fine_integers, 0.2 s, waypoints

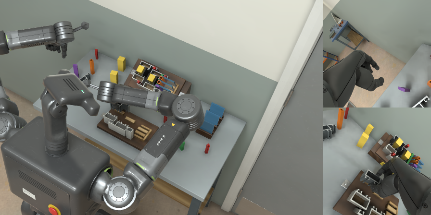R 444 55 80, 1 0 -100, 99 11 1, 10, tips 15 30 124, 15 65 125, 7 45 63, -10 43 56, -22 41 51. L 512 402 129, 0 0 -100, -37 -93 0, 13, tips 15 -27 124, 15 -67 125, 7 -43 74, -10 -40 66, -21 -39 60. Base. Camera -345 -509 1277, 57 27 -78, 50 -86 7
44374,5463,7974,20978,23315,118,996,1525,2980,12416,1503,6451,12509,674,4501,6297,-1009,4329,5576,-2173,4134,5132,51158,40231,12901,30865,-5836,24,1315,1538,-2703,12397,1537,-6693,12544,666,-4342,7431,-1000,-4023,6615,-2147,-3911,5959,0,0,0

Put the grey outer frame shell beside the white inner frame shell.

44641,4645,6889,21835,22525,127,0,1627,5080,11716,1847,4375,11797,671,4453,6325,-1042,4279,5584,-2133,4131,5137,51130,40241,12825,30876,-5853,31,1309,1541,-2648,12397,1523,-6726,12533,661,-4340,7438,-1004,-4039,6620,-2124,-3916,6001,-4,-1,0
